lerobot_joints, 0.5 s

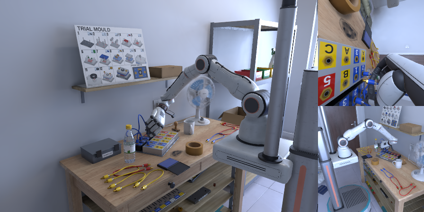R joints 9 57 76 -100 -95 13, 687 113 89, 42 58 -70, -82 58 -1, 0, tips 23 51 153, 27 78 156, 9 64 89, -15 61 79, -31 59 72. Torso joints 555. Base. Camera -311 1085 641, 65 -71 -25, -74 -67 0
{"j1.pos": 8.9, "j2.pos": 56.9, "j3.pos": 76.4, "j4.pos": -99.6, "j5.pos": -94.9, "j6.pos": 12.8, "grip.pos": 0, "thumb_x.pos": 22.8, "thumb_y.pos": 51.5, "thumb_z.pos": 153.3, "index_x.pos": 26.6, "index_y.pos": 78.4, "index_z.pos": 155.8, "middle_x.pos": 9.2, "middle_y.pos": 63.8, "middle_z.pos": 88.9, "ring_x.pos": -14.7, "ring_y.pos": 61.1, "ring_z.pos": 79.4, "little_x.pos": -31.1, "little_y.pos": 59.4, "little_z.pos": 72.4, "t1.pos": 554.6, "forward.pos": 0.0, "left.pos": 0.0, "turn_left.pos": 0.0}

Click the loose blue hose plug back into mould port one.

{"j1.pos": 9.0, "j2.pos": 59.1, "j3.pos": 75.3, "j4.pos": -99.0, "j5.pos": -95.2, "j6.pos": 12.1, "grip.pos": 0, "thumb_x.pos": 28.6, "thumb_y.pos": 81.1, "thumb_z.pos": 136.3, "index_x.pos": 32.1, "index_y.pos": 50.6, "index_z.pos": 137.0, "middle_x.pos": 9.2, "middle_y.pos": 63.7, "middle_z.pos": 88.6, "ring_x.pos": -15.1, "ring_y.pos": 61.8, "ring_z.pos": 78.9, "little_x.pos": -30.3, "little_y.pos": 58.9, "little_z.pos": 72.3, "t1.pos": 554.7, "forward.pos": 0.0, "left.pos": -0.1, "turn_left.pos": 0.0}
